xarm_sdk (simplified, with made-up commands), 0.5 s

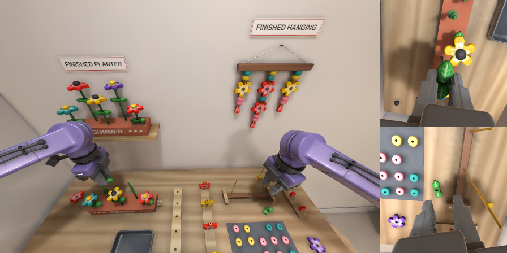R 297 -355 193, 0 1 -100, 100 7 0, 26. L 453 230 210, 0 0 -100, -98 19 0, 19. Base. Camera 134 -20 643, 78 -18 -60, -22 -97 0
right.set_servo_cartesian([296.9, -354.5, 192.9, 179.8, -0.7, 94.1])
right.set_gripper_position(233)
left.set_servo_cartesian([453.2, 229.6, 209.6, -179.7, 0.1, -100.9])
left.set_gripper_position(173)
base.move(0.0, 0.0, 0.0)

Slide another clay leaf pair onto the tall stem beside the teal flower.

right.set_servo_cartesian([274.0, -405.0, 85.8, 180.1, -0.3, 94.1])
left.set_servo_cartesian([453.4, 229.7, 209.5, -179.7, 0.1, -100.9])
left.set_gripper_position(0)
